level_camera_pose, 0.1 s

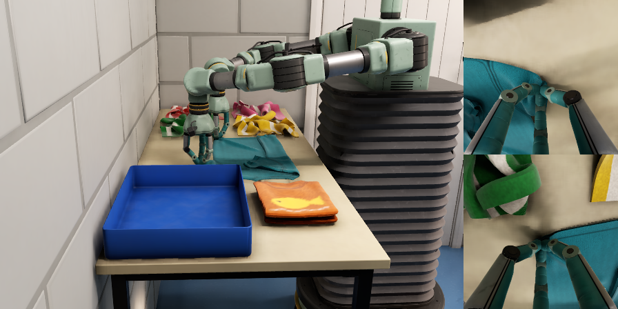R -51 484 1690, 0 100 0, 82 0 -57, 0, tips 0 -6 147, 6 4 146, -8 6 147. L -95 474 1378, 0 100 0, -94 0 -33, 0, tips 0 7 146, 9 -4 146, -5 -3 146. Base. Camera 506, 0 31 95, 100 -1 0
R487621673500600500582500443000t500500500i500500500m500500500 L476619594500600500406500467000t500500500i500500500m500500500 B500500500

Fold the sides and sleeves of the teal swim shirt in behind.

R488620673500600500585500447050t500535472i463479461m539476458 L479615595500600499405500468048t500468475i460522460m536521460
